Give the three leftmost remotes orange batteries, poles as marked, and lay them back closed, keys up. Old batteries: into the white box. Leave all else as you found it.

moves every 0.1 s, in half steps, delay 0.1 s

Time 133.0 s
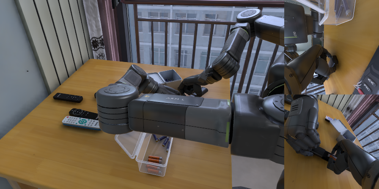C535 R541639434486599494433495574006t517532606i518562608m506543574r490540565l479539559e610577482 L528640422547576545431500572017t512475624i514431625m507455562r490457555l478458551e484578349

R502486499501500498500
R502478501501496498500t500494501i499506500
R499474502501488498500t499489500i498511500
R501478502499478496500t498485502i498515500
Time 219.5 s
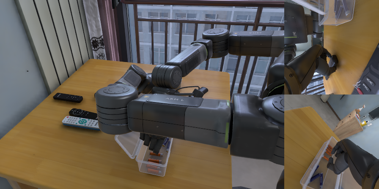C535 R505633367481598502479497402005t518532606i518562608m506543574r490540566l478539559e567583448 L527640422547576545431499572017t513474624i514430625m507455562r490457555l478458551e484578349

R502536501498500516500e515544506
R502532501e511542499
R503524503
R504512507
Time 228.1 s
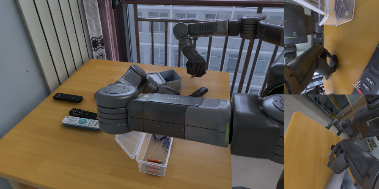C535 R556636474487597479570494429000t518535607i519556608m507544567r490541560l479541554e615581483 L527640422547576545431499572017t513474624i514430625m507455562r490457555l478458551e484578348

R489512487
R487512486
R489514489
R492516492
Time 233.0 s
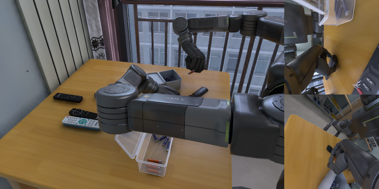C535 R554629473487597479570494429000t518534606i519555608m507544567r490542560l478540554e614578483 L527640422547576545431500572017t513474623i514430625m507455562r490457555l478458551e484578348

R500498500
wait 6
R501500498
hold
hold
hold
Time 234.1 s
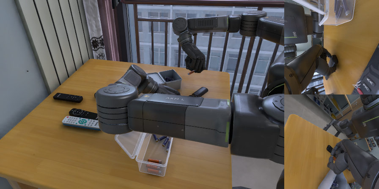C535 R554629473487597479570494429000t518534606i519555608m507544567r490542560l478540554e614578483 L527640422547576545431500572017t513474623i514430625m507455562r490457555l478458551e484578348

R493480467505500495500
R481466433511500491500e474466495 Lt508462483
R476466415514498487500e463460492
R477480417514498487500e456474488
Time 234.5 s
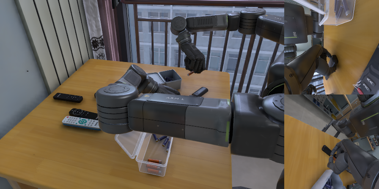C535 R552625464491598484570495429000t518534606i519555608m507544567r490542560l478540554e612575482 L527640422547576545431500572017t513474623i514430625m507455562r490457555l478458551e484578348

R479504419512500487500e450496484
R477524423512500487500e448508479
R479542424512500487500e445518474
R480546428509498490500e447520473
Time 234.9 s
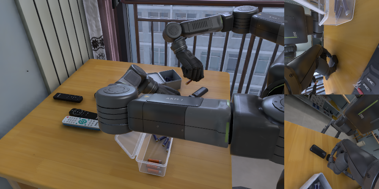C535 R547627448501600493570495429000t518534606i519555608m507544567r490542560l478540554e603572479 L527640422547576545431500572017t513474623i514430625m507455562r490457555l478458551e484578348

R488530453506500493500
hold
R502500501
hold
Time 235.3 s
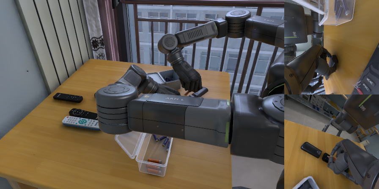C535 R545633441505600498570495429000t518534606i519555608m507544567r490542560l478540554e595575475 L527640422547576545431500572017t513474623i514430625m507455562r490457555l478458551e484578348

hold
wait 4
R502514499
R503528497
R505530497500502500500
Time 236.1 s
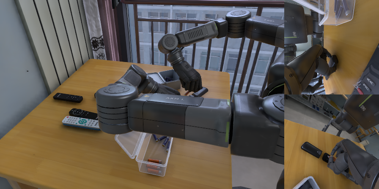C535 R545634440505600497570495429000t518534606i519555608m507544567r490542560l478540554e595576475 L527640422547576545431499572017t513474624i514430625m507455562r490457555l478458551e484578348

R502520499
R502516501
R502514501
R502508501
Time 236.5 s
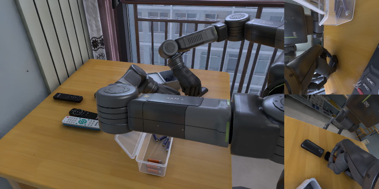C535 R546639440505600497569495428000t518534606i519555608m507544567r490542560l478540554e595579475 L527640422547576545431500572017t513474623i514430625m507455562r490457555l478458551e484578348

hold
hold
Rt500501500i501498499
Rt499500500i500499500
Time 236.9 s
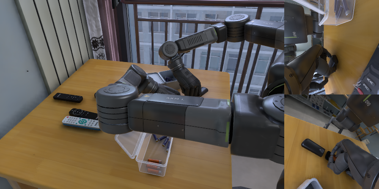C535 R546640440505600497569495428000t518534606i519555608m507544567r490542560l478540554e595579475 L527640422547576545431499572017t513474623i514430625m507455562r490457555l478458551e484578348

Rt500499500i500501500
Rt500498500i499502500
Rt500497500i499503500
Rt500497500i499503500
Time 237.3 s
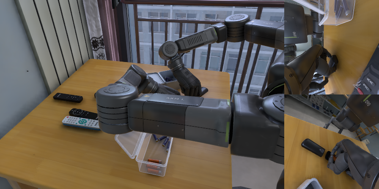C535 R546640440505600497569495428003t518533606i518557608m507544567r490542560l478540554e595579475 L527640422547576545431500572017t513474623i514430625m507455562r490457555l478458551e484578348

Rt500497500i500503500
Rt500499500
R502492501t500501500i500501500
R502480501
R500470500499504502500t500496500i499507500m500499503r500500502l500500502
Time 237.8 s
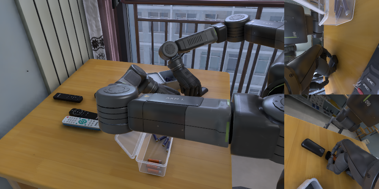C535 R546640440505600497569495428007t518530606i518560608m507544567r490542560l478540554e595579475 L527640422547576545431500572017t513474623i514430625m507455562r490457555l478458551e484578348

R500468500498512499500t499490500i498513500m500499505r500498503l501498503
R500474500498522499500t498486501i498517499m499500505r500498504e512486509
R498486499499530498500t498484508i498517508m499500504l501499503
R499494498496536499500t498487510i499511509r500500502l500500503
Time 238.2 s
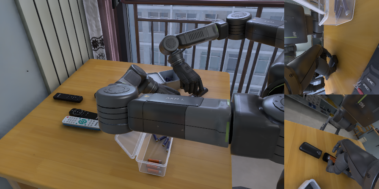C535 R545634440504600496561494421025t516519607i516575608m506544572r490540563l479539557e598576477 L527640422547576545431499572017t513474623i514430625m507455562r490457555l478458551e484578348

R497496497496538499500t499492508i499508508r500500502l500500502
R499496498496540499500t498497504
R499496498496538499500m500500501
R499496498496538499500t501500500e532500511
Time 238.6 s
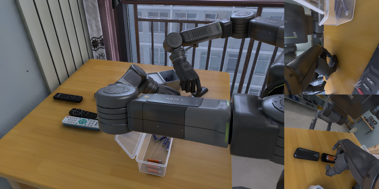C535 R544634439504600492538491408041t514508617i515586618m506543574r490540565l479538559e604578480 L527640422547576545431499572017t513474624i514430625m507455562r490457555l478458551e484578348

R499494498496538499500
R498494499496538501500
R499496498496538501500
R497496497496538501500
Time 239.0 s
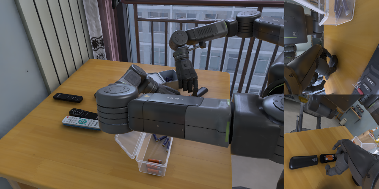C535 R544633439503599489515489402041t515509617i515586618m506543574r490540565l479538559e609578481 L527640422547576545431499572017t513474624i514430625m507455562r490457555l478458551e484578348

R499496498496538501500e537496510
R499496498496538501500
R499494498496538501500
R499496498496538501500
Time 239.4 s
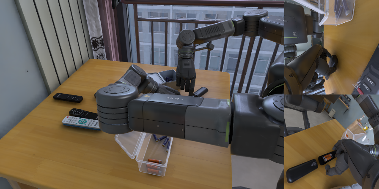C535 R543632438499599486485486402041t516509617i515586618m506543574r490540566l479538559e619578484 L527640422547576545431500572017t513474624i514430625m507455562r490457555l478458551e484578348

R499496498497540503500
R499496498497538503500
R499494496497538503500
R499496496498538501500e534488505
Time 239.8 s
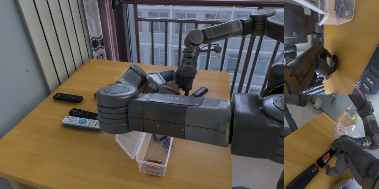C535 R542632438494599484462483409041t516509617i515586618m506543574r490540566l479538559e626578485 L527640422547576545431500572017t513474624i514430625m507455562r490457555l478458551e484578348

R499496498498538501500
R497496497497538503500
R497494497497538503500
R499496496497530503500
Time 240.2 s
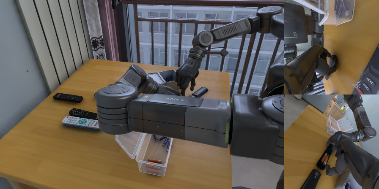C535 R541631437487598485437480425041t516509617i515586618m506543574r490540566l479538559e634575486 L527640422547576545431500572017t513474623i514430625m507455562r490457555l478458551e484578348

R501496498
hold
hold
hold
hold
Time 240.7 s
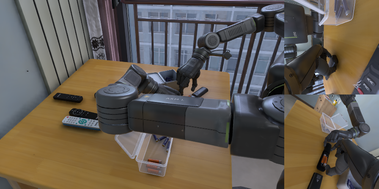C535 R541631437485598485430479432041t516509617i515586618m506543574r490540566l479538559e636574486 L527640422547576545431499572017t513474623i514430625m507455562r490457555l478458551e484578348

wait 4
R502510501
R499520502500498500500e494506498
R496516499e488502499
R490504491
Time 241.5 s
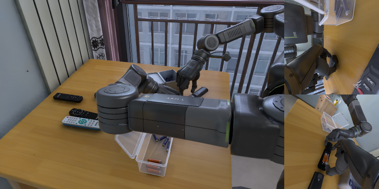C535 R540633437485598485430479431041t516509617i515586618m506543574r490540566l479538559e635575485 L527640422547576545431499572017t514474624i514430625m507455562r490457555l478458551e484578348

R489502489
R491502489
R494504492
R494506490
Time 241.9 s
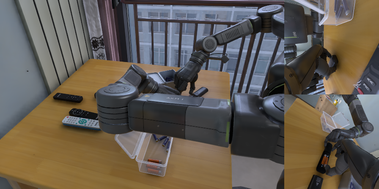C535 R539634435485598485430479431042t515508617i515586618m506543574r490540566l479538559e632575485 L527640422547576545431500572017t513474624i514430625m507455562r490457555l478458551e484578348

R494510492t499501500
R495510495
R499510498t499500501
R501510498t500499501
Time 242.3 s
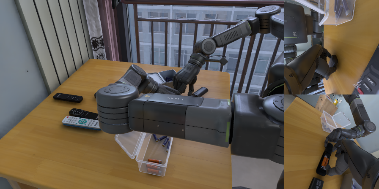C535 R537636434485598485430479431041t515509617i515586618m506543574r490540566l479538559e630575485 L527640422547576545431499572017t513474624i514430625m507455562r490457555l478458551e484578348

R505506504
R511504507
R514500510
R514496510t500496501
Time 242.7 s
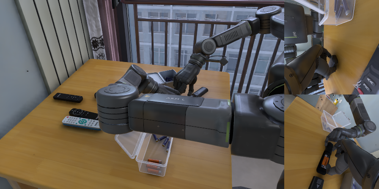C535 R538636435485598486430479431038t514511617i515586618m506543574r490540566l479538559e631576485 L527640422547576545431500572017t513474623i514430625m507455562r490457555l478458551e484578349

R509488507t501495500
R506482502t501496500
R502476499
R502474501t500501500
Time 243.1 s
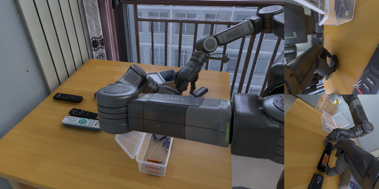C535 R540634436485598485430479431043t515507618i515586618m506543574r490540566l479538559e633575485 L527640422547576545431500572017t513474623i514430625m507455562r490457555l478458551e484578348

R500476500
R500482500
hold
R502496501
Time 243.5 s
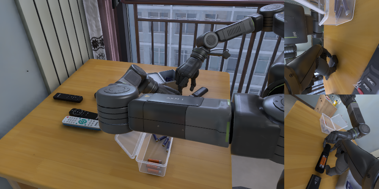C535 R539629436485598485430479431042t515508618i515586618m506543574r490540566l479538559e634574485 L527640422547576545431499572017t513474623i514430625m507455562r490457555l478458551e484578348

hold
hold
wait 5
R511498507504522499500t500505492i500494492e516472500
R519496514509542498500
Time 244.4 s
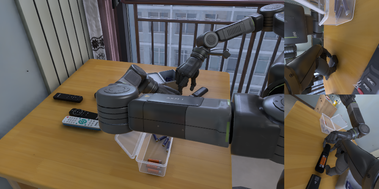C535 R540630436485598486430479432041t515508617i515586618m506543574r490540566l479538559e634574485 L527640422547576545431500572017t513474623i514430625m507455562r490457555l478458551e484578348

R525496515510550501500t500504493i501495493
R523502513511548499500t500503500i501497500l500501500
R523508513509550498500t500499500i500500499e529510500
R524510517509558496500t500505500i500496499m500500499e523538498
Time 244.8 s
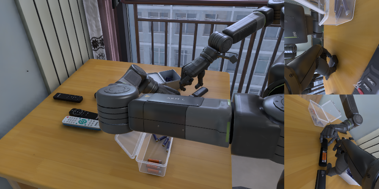C535 R544630440483599498411484458032t515514610i516578611m506543574r490540566l478539559e640566485 L527640422547576545431499572017t513474623i514430625m507455562r490457555l478458551e484578348

R525512521512566495500t501515497i502486495m500500497r500501498l501500498e510540501
R525508523512568495500t502525493i504478491r500500497l501500497
R525508521512568493500t501497497i500504499m501500500r500500499l501500500
R525508521510568492500t500488499i498513502m500500502r500500502l500500502
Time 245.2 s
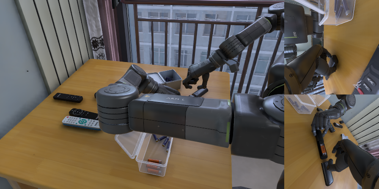C535 R550633445489599512401489501006t516532606i518562604m506543572r490540563l479539557e643572485 L527640422547576545431499572017t513474623i514430625m507455562r490457555l478458551e484578348

R523510523509566490500r500500502l500500502
R525512523508566488500r500500502e435512501 Lt506461483
R527512524508566488500t500498500i500502500e429512495
R527514524506568485500e431512496
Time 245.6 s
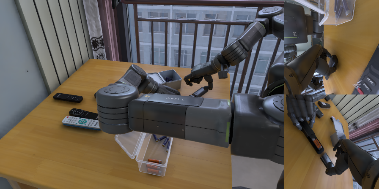C535 R555635450503598519411494545029t516516607i516578607m506543574r490540566l479539559e633577485 L527640422547576545431499572017t513474623i514430625m507455562r490457555l478458551e484578348

R523512521504558486500e442514492
R513506514503536490500e464508494
R505502504e484502498
hold
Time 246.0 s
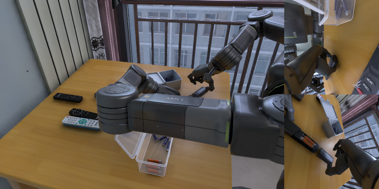C535 R559637453516597518431498572030t516516607i516578607m506543574r490540566l479539559e623579484 L527640422547576545431500572017t513474623i514430625m507455562r490457555l478458551e484578348

R502500499
hold
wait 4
R502518501
R502536501
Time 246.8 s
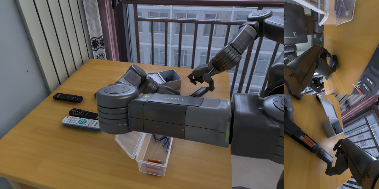C535 R559637453516597518430498572030t516516607i516578607m506543574r490540566l479539559e622579484 L527640422547576545431500572017t513474623i514430625m507455562r490457555l478458551e484578348

R502538501
R502528501
R502514501
hold
